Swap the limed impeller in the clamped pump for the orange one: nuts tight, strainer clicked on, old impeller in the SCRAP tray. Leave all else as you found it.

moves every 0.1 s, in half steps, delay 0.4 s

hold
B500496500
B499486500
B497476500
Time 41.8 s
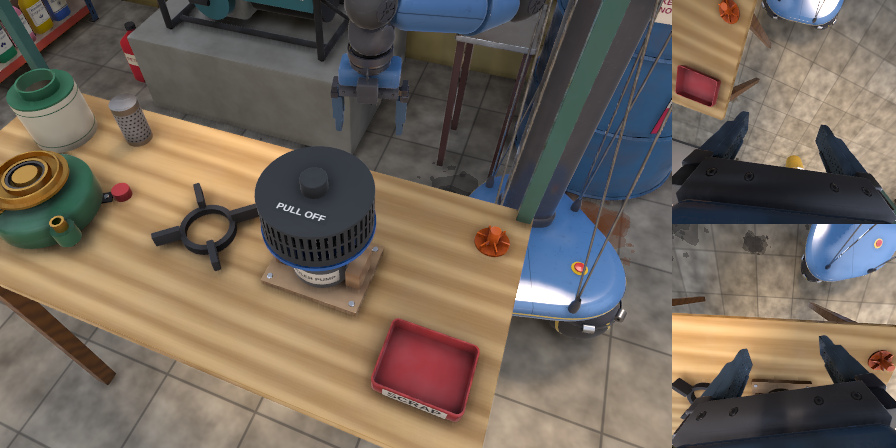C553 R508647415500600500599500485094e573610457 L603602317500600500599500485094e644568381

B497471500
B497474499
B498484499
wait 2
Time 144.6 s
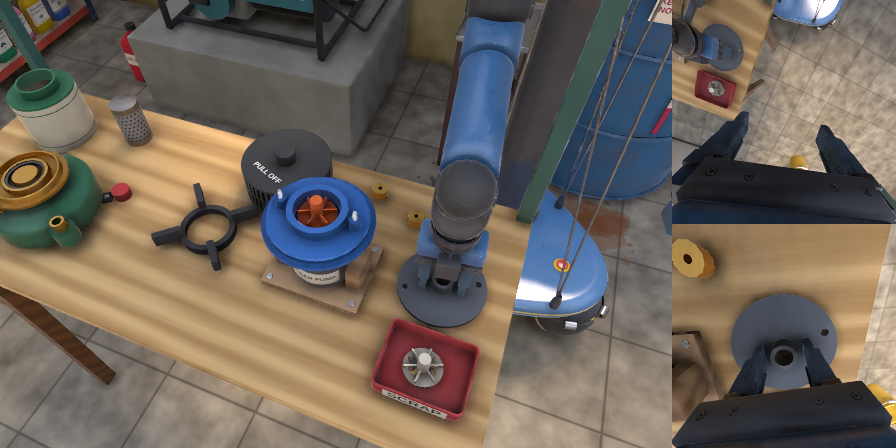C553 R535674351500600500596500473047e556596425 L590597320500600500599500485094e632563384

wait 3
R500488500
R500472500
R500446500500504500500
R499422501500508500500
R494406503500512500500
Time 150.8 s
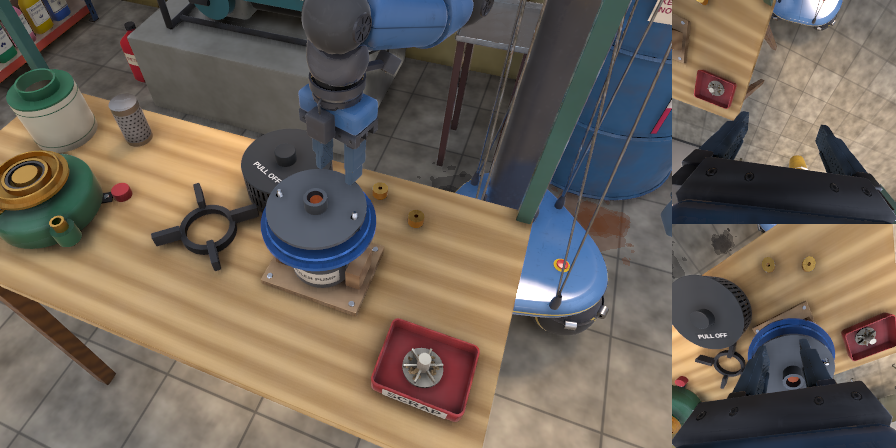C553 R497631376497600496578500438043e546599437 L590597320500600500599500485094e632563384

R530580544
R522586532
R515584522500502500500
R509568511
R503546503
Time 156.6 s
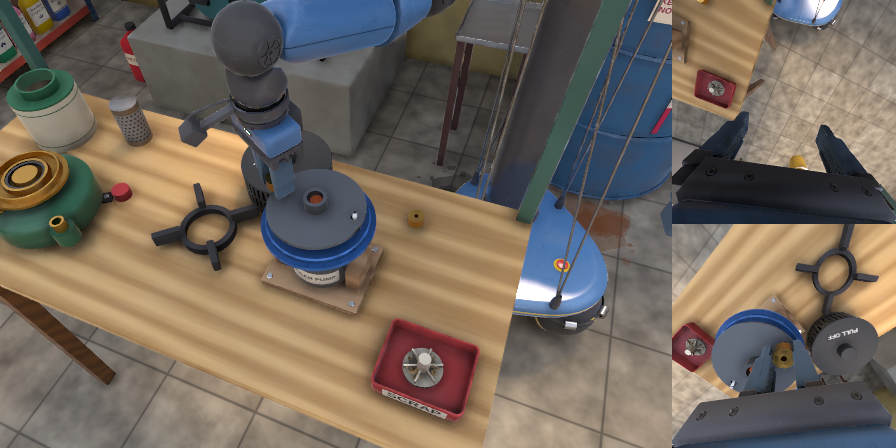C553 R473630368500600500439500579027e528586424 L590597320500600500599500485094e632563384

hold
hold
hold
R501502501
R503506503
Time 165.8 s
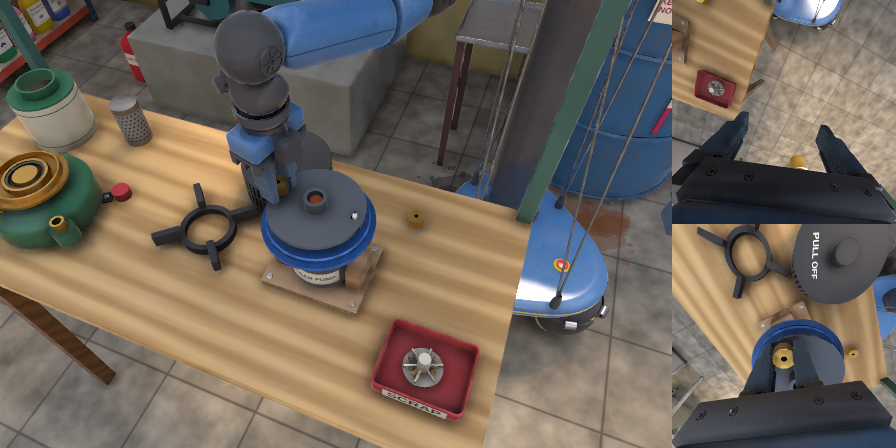C553 R473632368500600501569500572027e528586424 L590597320500600500599500485094e632563384

R501500501500612500500
R501500501500612500500
R501500501501614501500
R501500501501614501500
R501500501501612501500
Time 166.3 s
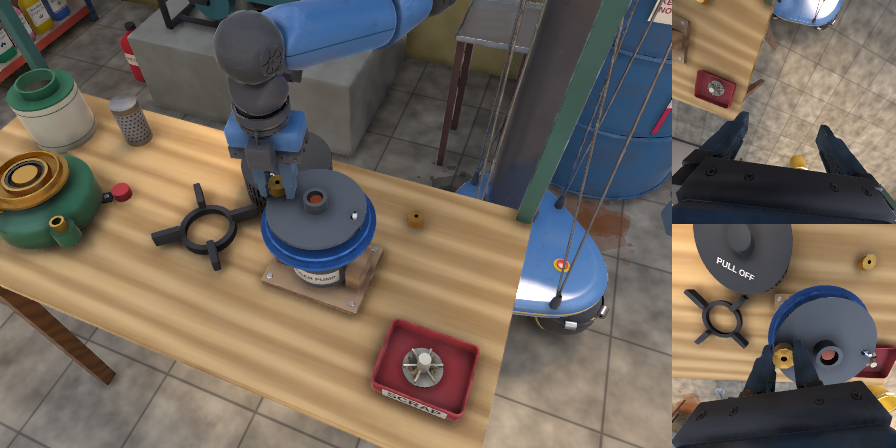C553 R473633367500600500599500484027e528586424 L590597320500600500599500485094e632563384

R500500503501612501500
R500500503501614501500
R500500503501614501500
R501500501501612501500
R501500501501612501500
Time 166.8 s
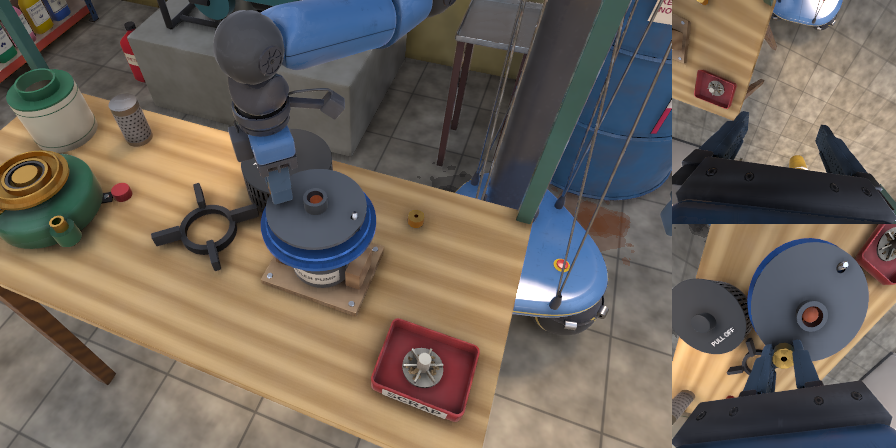C553 R473633367500600500524500403027e528586424 L590597320500600500599500485094e632563384

R501500501501614501500
R500500503500614500500
R500500503500612500500
R501500501500612500500
R501500501500614500500
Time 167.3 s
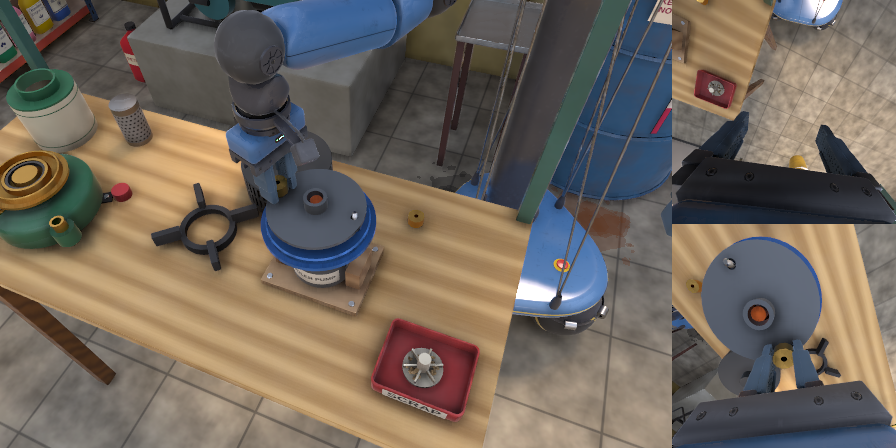C553 R473633367500600500426500432027e528587424 L590597320500600500599500485094e632563384

R501500501500606500510
R500500503500566500509
hold
hold
R501500501500500500500
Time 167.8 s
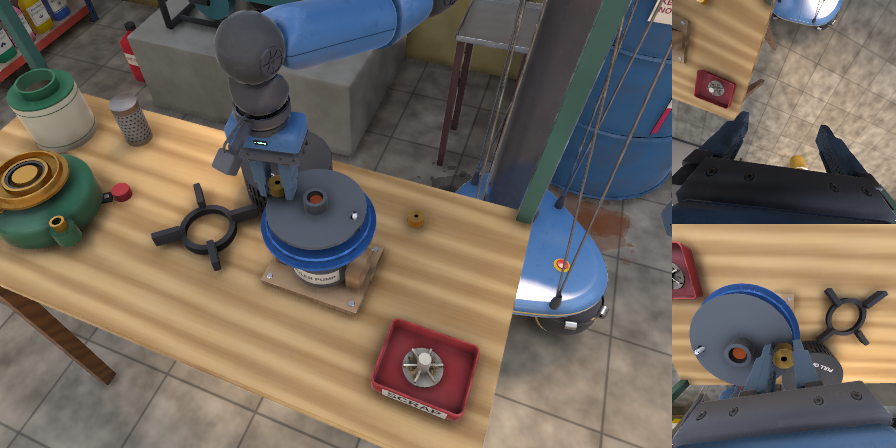C553 R473633367500600500402500522027e528587424 L590597320500600500599500485094e632563384

hold
R500498500500492500500
R499500499500452500500
R499500499500410500500
R500500500500390500500
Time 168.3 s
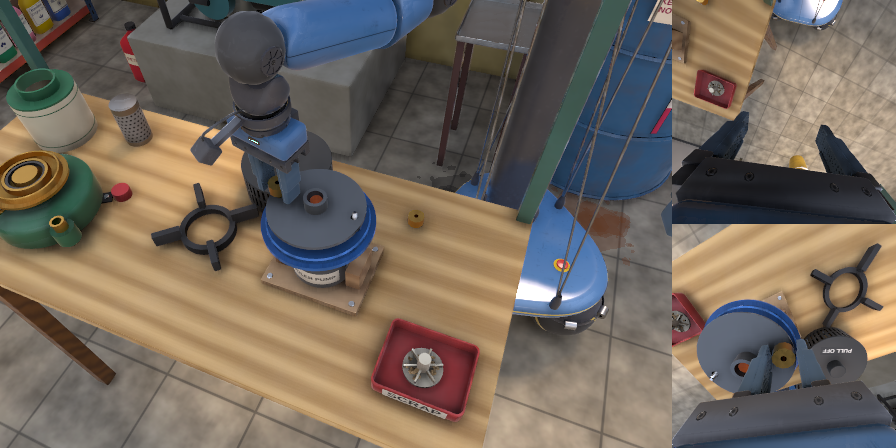C553 R474633368500600500419500558036e528587425 L590597320500600500599500485094e632563384

R501498501500388500500
R501498501500388500500
R501500501500386500500
R500500500500386500500
R500500500500388500500
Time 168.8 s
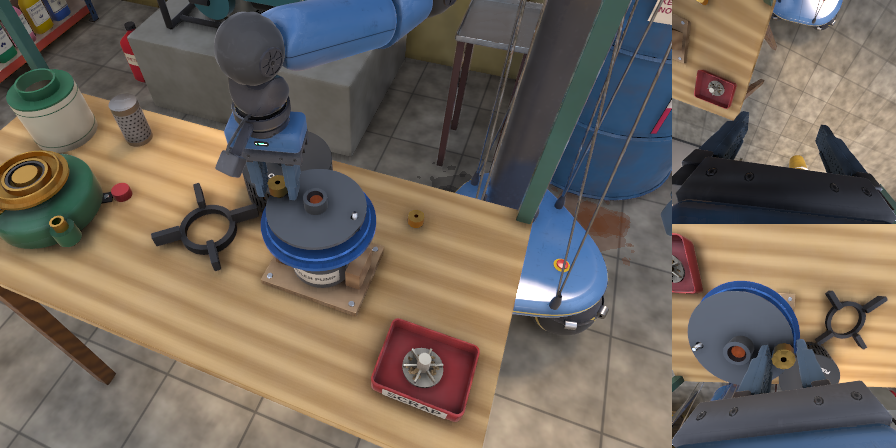C553 R473633367500600500400500506036e528586424 L590597320500600500599500485094e632563384

R500500500501388499500
R500500500501388499500
R500498500500388500500
R501498501500386500500
R500500503500386500500
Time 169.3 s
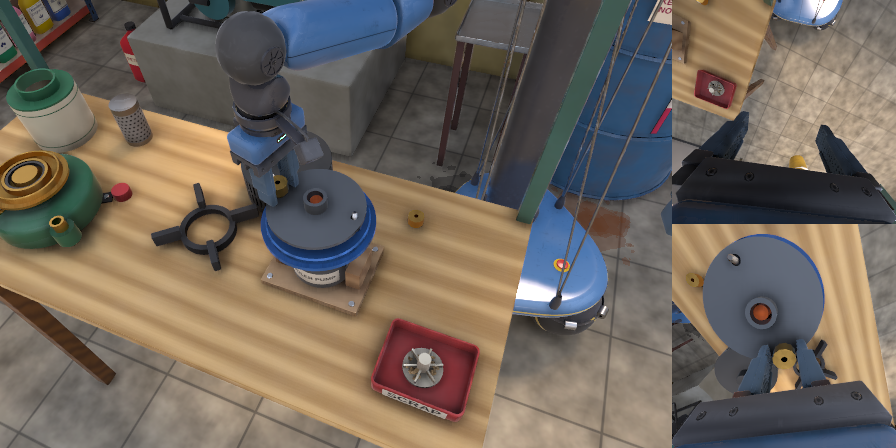C553 R473633368500600500447500415036e529587424 L590597320500600500599500485094e632563384

R499500501500388500500
R500500500500388500500
R500500500501386499500
R500500500501386499500
R500498500500388500500
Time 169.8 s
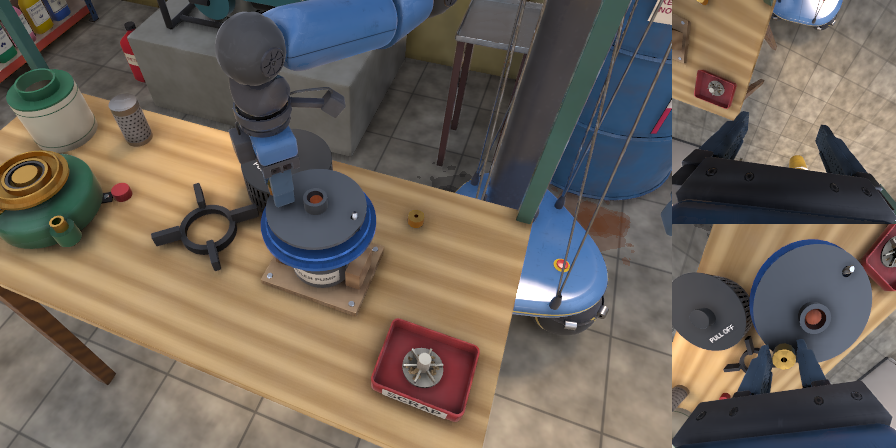C553 R473633368500600500549500413036e529587424 L590597320500600500599500485094e632563384

R501498501500388500500
R501500501500388500500
R501500501500388500500
R500500500500386500500
R500500500500386500500
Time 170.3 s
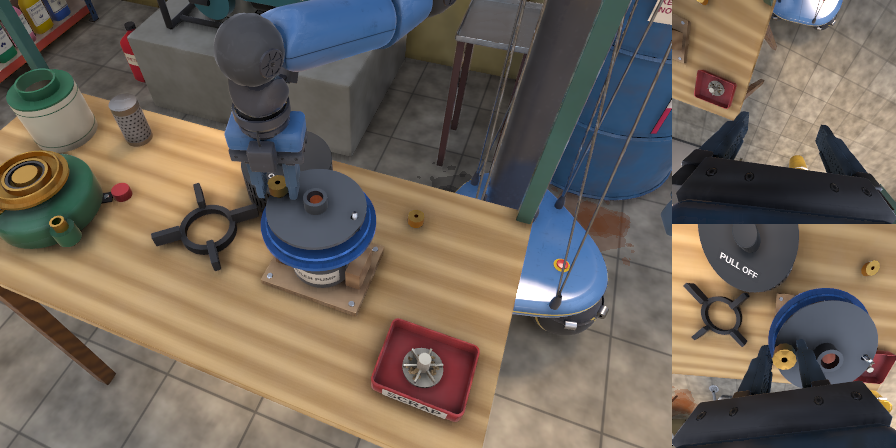C553 R473633368500600500600500501036e528586424 L590597320500600500599500485094e632563384

R500498500500388500500
R500498500500388500500
R500500500500386500500
R501500501500388500500
R501500501500396500464
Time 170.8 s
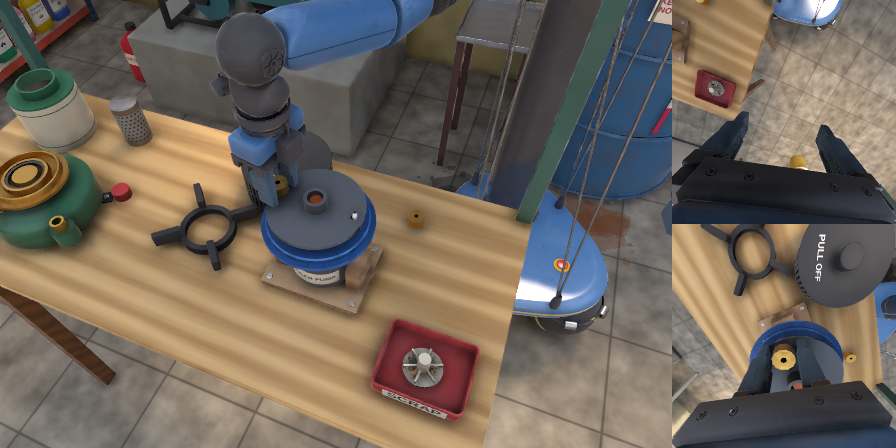C553 R473633368500600500547500588036e529587424 L590597320500600500599500485094e632563384

R500500500500434500500
R500498500500476500500
hold
hold
hold
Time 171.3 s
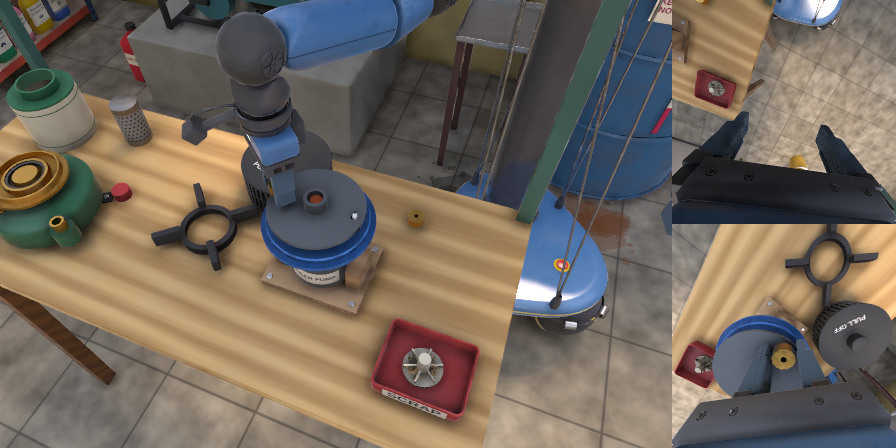C553 R474633368500600500456500590036e529587425 L590597320500600500599500485094e632563384

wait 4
R500496503
hold
hold
hold
R501496501500548500500
R501496501500594500500
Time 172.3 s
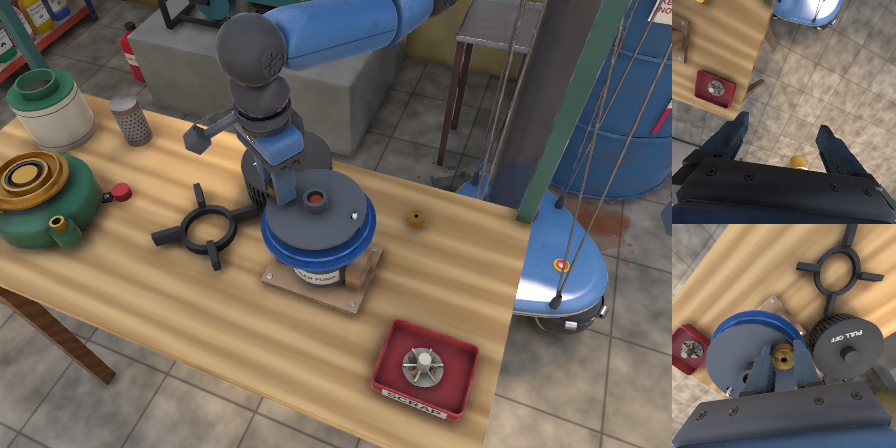C553 R473633368500600500439500579027e529587425 L590597320500600500599500485094e632563384

R500496503500610500500
R500496503500612500500
R500496503500614500500
R500496503500614500500
R500496503500612500500
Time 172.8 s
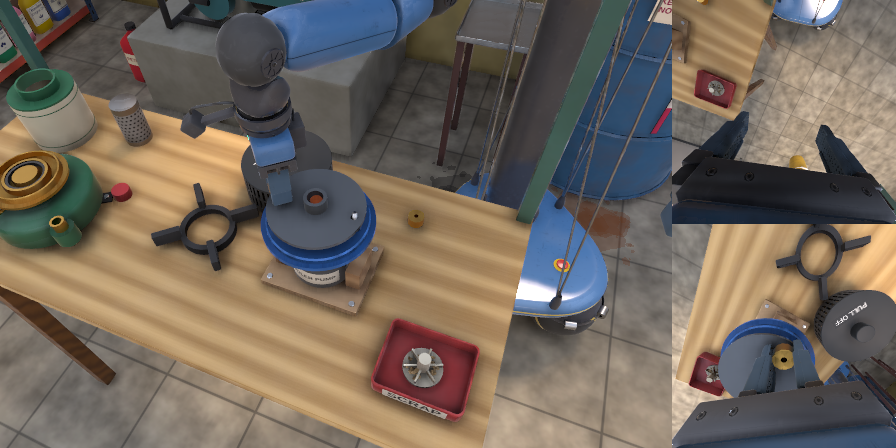C553 R473633367500600500480500598027e529587425 L590597320500600500599500485094e632563384

R500496503500612500500
R500496503500614500500
R500496503500614500500
R500496503500612500500
R500496503501612501500
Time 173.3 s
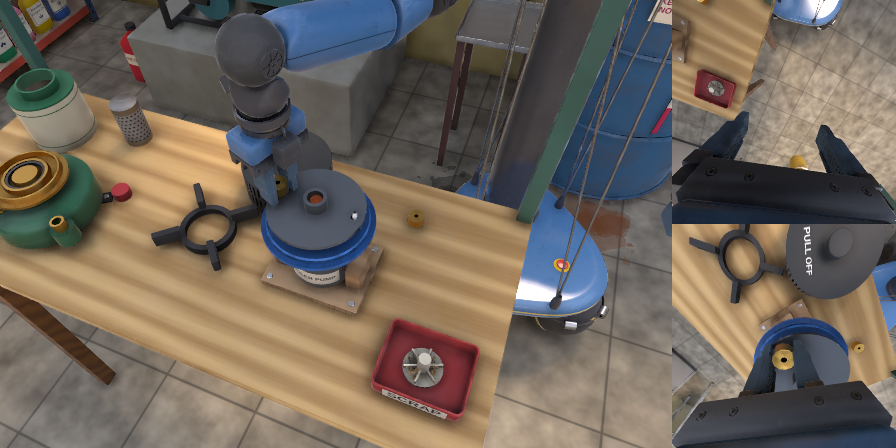C553 R473633367500600500576500565027e529587424 L590597320500600500599500485094e632563384

R500496503501614501500
R500496503501614501500
R502496504501614501500
R502496504501612501500
R502496504501612501500
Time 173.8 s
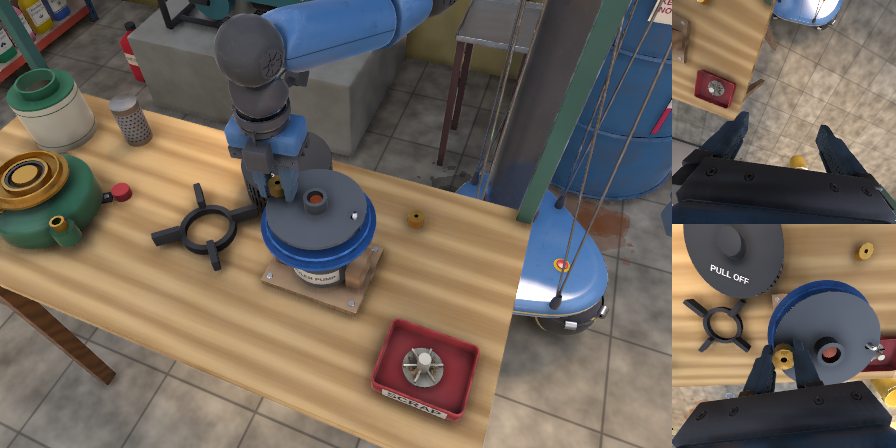C553 R473633367500600500597500474027e528587424 L590597320500600500599500485094e632563384

R502496504501614501500
R500496503501614501500
R500496503501612501500
R501496501501612501500
R501496501501614501500
